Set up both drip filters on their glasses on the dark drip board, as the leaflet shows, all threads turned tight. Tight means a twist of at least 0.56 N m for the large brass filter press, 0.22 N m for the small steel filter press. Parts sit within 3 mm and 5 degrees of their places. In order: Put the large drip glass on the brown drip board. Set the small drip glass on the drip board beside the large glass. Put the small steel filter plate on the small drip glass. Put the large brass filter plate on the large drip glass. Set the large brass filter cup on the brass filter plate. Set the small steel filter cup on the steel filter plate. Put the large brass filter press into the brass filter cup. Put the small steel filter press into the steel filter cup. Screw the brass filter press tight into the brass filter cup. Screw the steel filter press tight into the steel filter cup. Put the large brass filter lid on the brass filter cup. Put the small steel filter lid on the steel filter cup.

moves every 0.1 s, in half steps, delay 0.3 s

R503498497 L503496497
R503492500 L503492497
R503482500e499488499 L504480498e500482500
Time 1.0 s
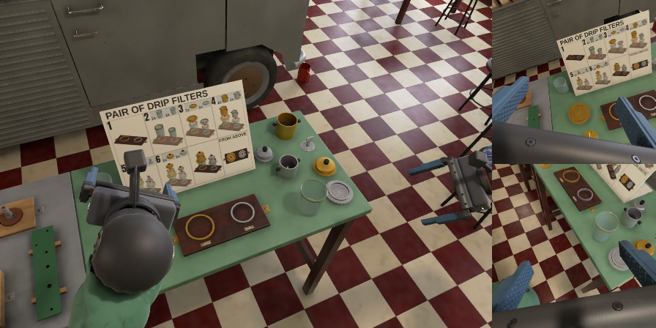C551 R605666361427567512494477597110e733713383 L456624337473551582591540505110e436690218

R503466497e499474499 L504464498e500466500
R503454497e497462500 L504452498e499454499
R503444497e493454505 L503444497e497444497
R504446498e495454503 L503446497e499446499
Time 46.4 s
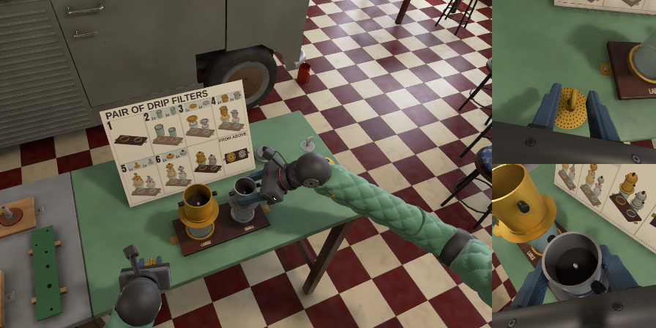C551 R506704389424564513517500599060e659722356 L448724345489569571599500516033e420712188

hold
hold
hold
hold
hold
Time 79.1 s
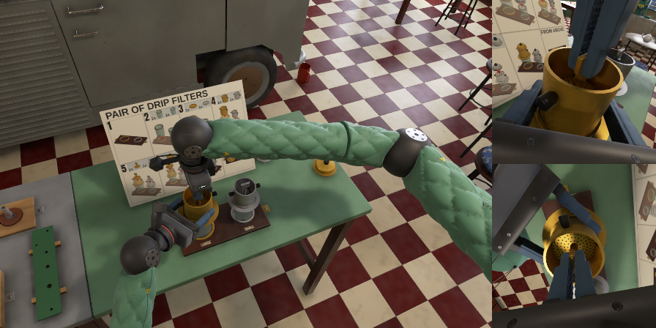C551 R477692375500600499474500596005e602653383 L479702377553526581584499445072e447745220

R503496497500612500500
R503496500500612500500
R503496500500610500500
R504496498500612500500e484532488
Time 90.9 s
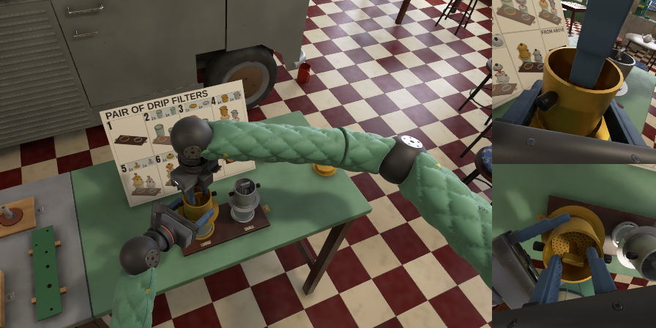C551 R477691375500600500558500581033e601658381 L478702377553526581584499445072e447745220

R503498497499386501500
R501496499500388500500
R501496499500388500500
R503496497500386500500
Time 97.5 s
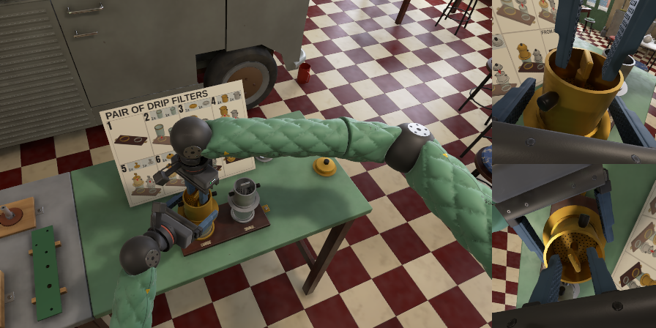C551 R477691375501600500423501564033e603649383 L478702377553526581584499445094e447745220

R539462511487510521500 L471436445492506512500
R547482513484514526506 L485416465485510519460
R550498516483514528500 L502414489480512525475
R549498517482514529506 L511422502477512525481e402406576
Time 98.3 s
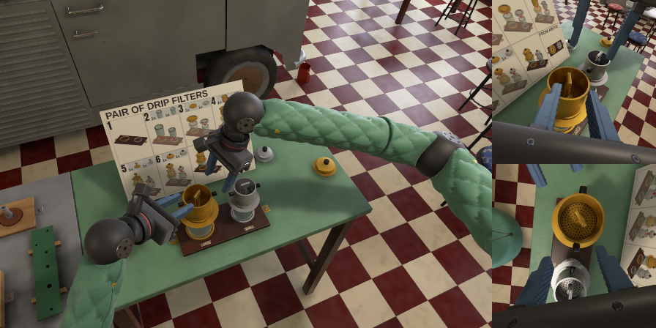C551 R491681380472595486434491574055e626658387 L472679364553548570578506437032e422723220

R548494516482514529500 L541498523479514527500
R548494516482514529506 L545512527479512527500
R548498516482514529500 L547518529477512528500
R545502513482514529507 L548518527477514528500
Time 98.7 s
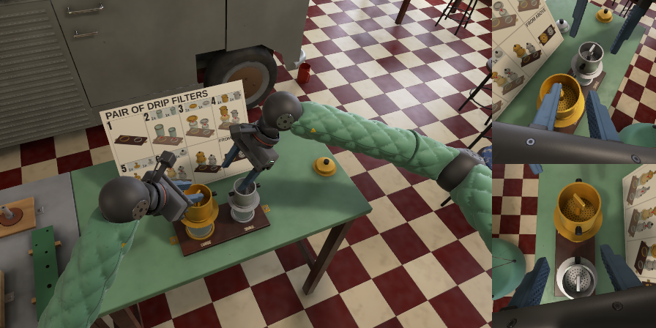C551 R501680383448583478446488583066e649674384 L479674368546571553568510427032e409703244

R537510512483514528500 L547518529476514527500
R535518512483514528500 L548518527476514527500
R530528508482514529500 L547518529479514527500e524466602
R526536507483514531500 L547516529479512527500e511438593
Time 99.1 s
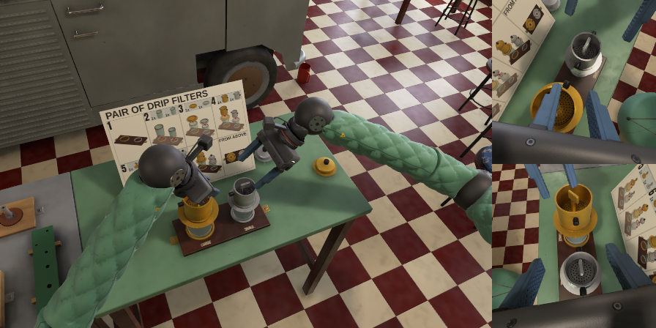C551 R510680386432569475456489589079e662684379 L488679374536586537560510420032e410699261

R519546506483514531500 L547516529479512527500e509422594
R516554506483514528503 L545514527479512527500e515422591
R510560504484514526500 L544514526480512525500e522422589
R506558503486512525500 L541512526480512522500e526428582
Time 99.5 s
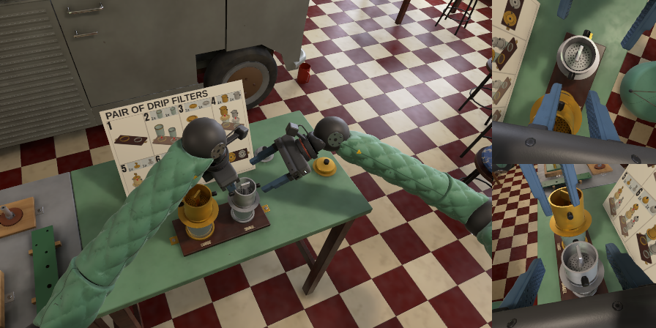C551 R516688389416549475468492594079e674700368 L498683381520596519550507413032e414690283

R503548500488508519500 L531510520485510516500e523444564
R503530500494506513500 L522504512491506510500e519464544
R501512499497504506500 L510500504496502504500
R500502497 L504496498
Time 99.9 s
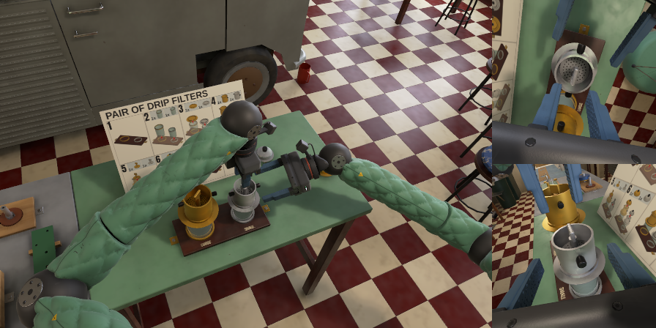C551 R517701390407530479477499597082e679717354 L507687387503600503541501409032e417673301

hold
hold
hold
hold
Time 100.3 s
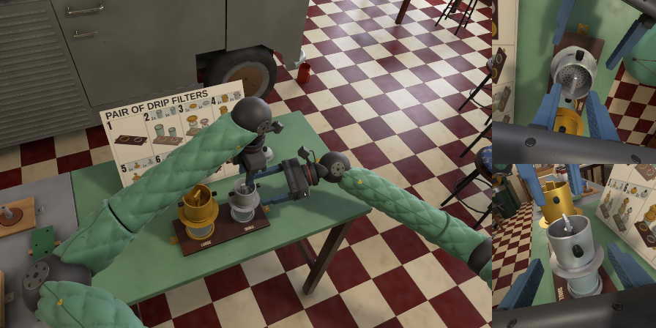C551 R517704390405525480480500598082e680723349 L508688388500600500539500408032e419668306

hold
R501496499
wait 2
R490500496 L501506499e503500503
R477502493 L501516499e499490501
R461506487 L501528499e493480499
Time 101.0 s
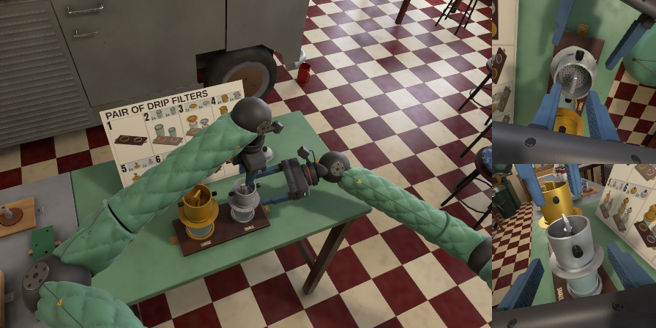C551 R517704390405525480480500598082e680722350 L508688388500600500539500408032e419668306

R451510486 L499534499e493478499
R455508487 L499530499e496484499
R471506490 L501520499e499488501
R488500492 L504508498e502494504
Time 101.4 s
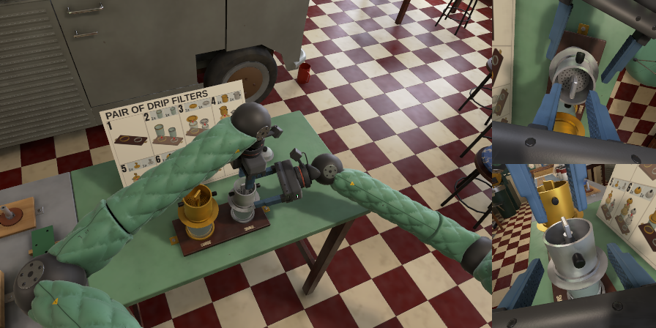C551 R511705389405525480479500598082e676723350 L508693388500600500539500408032e418665305

R498498496
hold
R501498499500500500464 L503496497500500500468
hold
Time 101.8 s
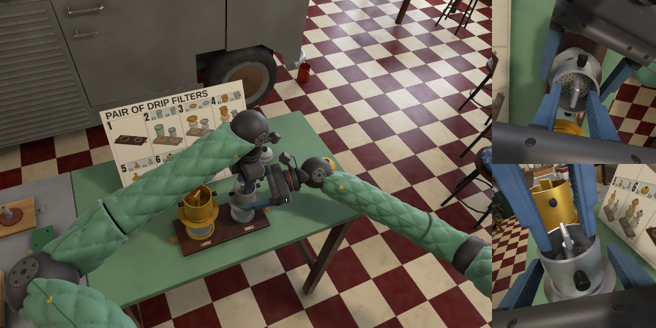C551 R505707387405525480480500598082e670724351 L508697388500600500539500408032e416661304

hold
R504496498
hold
hold
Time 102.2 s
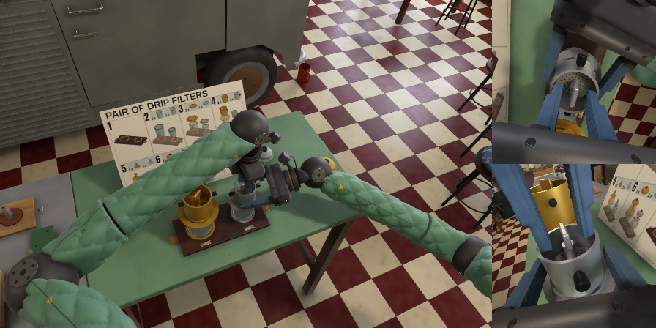C551 R505707387405525480479500598062e670724351 L508697388500600500539500408018e416661304

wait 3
L501498499500542503500
R504496498500500500500 L501498499500586503500
L501498499500600500500
L501498499500602500500
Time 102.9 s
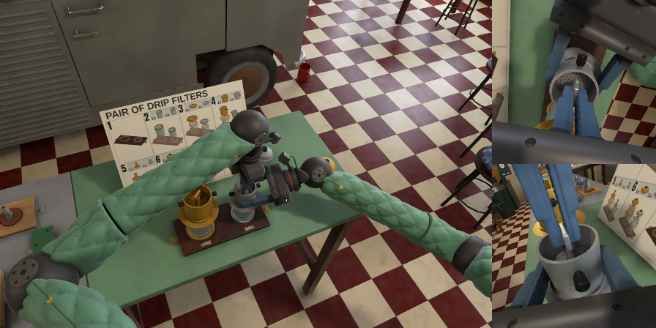C551 R505707387405526480480500598060e670724351 L508697388500600500539500408005e416661304

L501498499500602503500
L501498499500604503500
L501498499499604501500
L501496499499602501500
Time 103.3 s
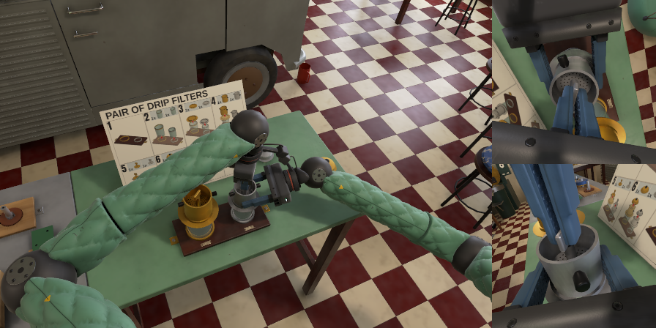C551 R505707387405526480480500598060e670724351 L508697388500600500472500404005e416659304

L501496499500602500500
L500498497501604501500
L500498497500604503500
L501496499500602503500
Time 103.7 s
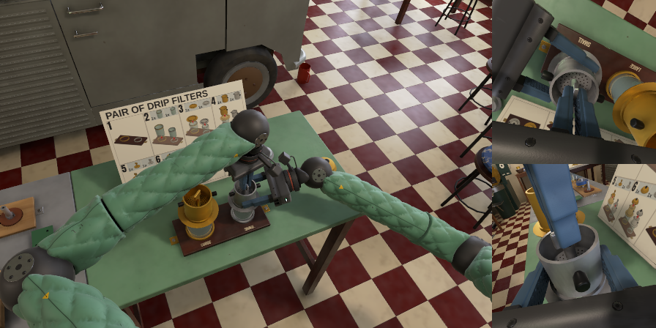C551 R505707387405526480480500598060e670724351 L508697388500600500413500450005e415657304

L501496499499602501500
L501496499499596501500
L500496497500560503500
R504496498
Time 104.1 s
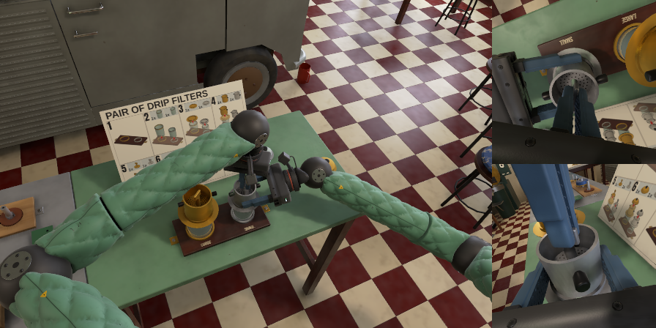C551 R505707387405526480480500598060e670724351 L508697388500600500403500525005e415655304

L500498497500504500500
hold
hold
L501496499500498503528
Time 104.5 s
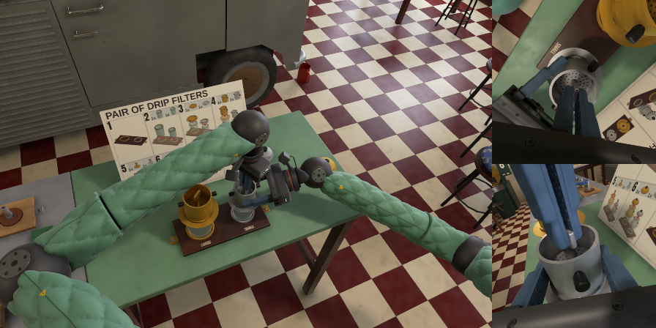C551 R505707387405526480480500598060e670724351 L508697388500600500424500566005e415654304

hold
hold
hold
L501498499
